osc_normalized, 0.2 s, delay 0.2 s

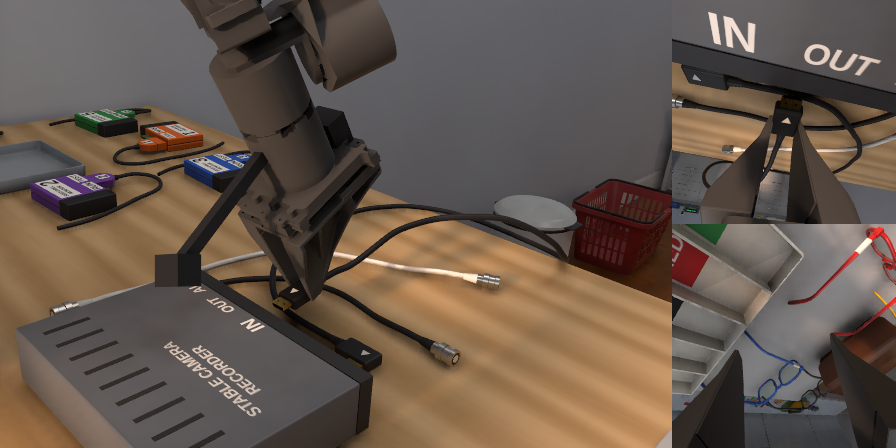R 347 -310 127, 39 7 -92, 47 84 26, 75. L 336 203 38, 48 3 -88, -12 99 -4, 19. Camera 34 -193 304, 59 70 -39, 78 -63 6

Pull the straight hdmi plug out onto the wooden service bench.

[0.000, 0.000, 0.000, 0.000, 0.000, 0.000, -1.00, -0.019, 0.109, -0.030, 0.002, 0.077, -0.071, 0.75]
